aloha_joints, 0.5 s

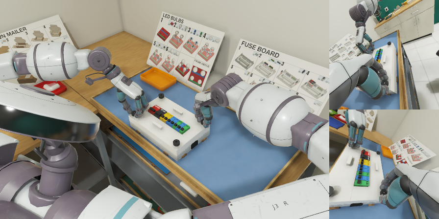R joints 146 57 -110 118 86 -47 22, 700 -141 94, -1 0 -100, 73 69 0, 15, tips 22 40 153, 34 74 154, 9 75 153. L joints 138 60 -99 117 113 -55 -32, 634 142 95, 2 0 -100, -13 99 0, 14, tips 21 -40 152, 33 -75 155, 8 -73 154. Torso joints 275. Camera -44 -398 824, 66 38 -65, 46 -89 -6
[2.404, 1.048, -1.732, 2.050, 1.970, -0.957, -0.554, 0.12, 0.021, -0.040, 0.152, 0.033, -0.075, 0.155, 0.008, -0.073, 0.154, 2.556, 0.992, -1.920, 2.068, 1.493, -0.824, 0.375, 0.12, 0.022, 0.040, 0.153, 0.034, 0.074, 0.154, 0.009, 0.075, 0.153, 0.275]

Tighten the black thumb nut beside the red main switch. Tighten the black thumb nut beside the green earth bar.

[2.323, 0.842, -1.642, 1.795, 2.280, -1.470, -1.445, 0.00, 0.023, -0.055, 0.148, 0.032, -0.067, 0.152, 0.008, -0.069, 0.152, 2.584, 0.888, -1.921, 2.185, 1.084, -1.239, 1.414, 0.00, 0.022, 0.055, 0.148, 0.032, 0.069, 0.152, 0.009, 0.070, 0.151, 0.272]
